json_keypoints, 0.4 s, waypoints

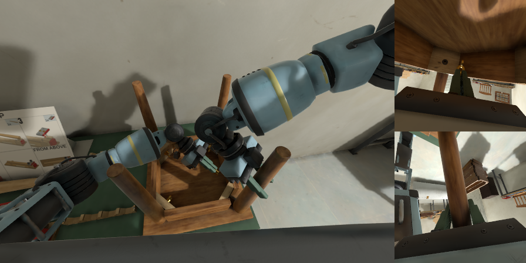R 296 -179 258, -48 -63 -61, 79 -61 0, 36. L 424 -77 104, -41 -71 -58, 86 -50 1, 3. Base. Camera 172 -4 613, 66 -3 -75, -5 -100 0
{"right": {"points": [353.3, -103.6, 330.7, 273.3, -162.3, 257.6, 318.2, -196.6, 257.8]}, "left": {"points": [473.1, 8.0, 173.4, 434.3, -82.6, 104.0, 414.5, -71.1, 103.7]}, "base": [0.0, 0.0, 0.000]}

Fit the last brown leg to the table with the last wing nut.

{"right": {"points": [359.2, -94.7, 331.2, 283.1, -156.4, 258.1, 320.2, -184.7, 258.3]}, "left": {"points": [472.9, 8.1, 173.5, 432.9, -81.8, 104.1, 415.6, -71.7, 103.9]}, "base": [0.0, 0.1, 0.000]}
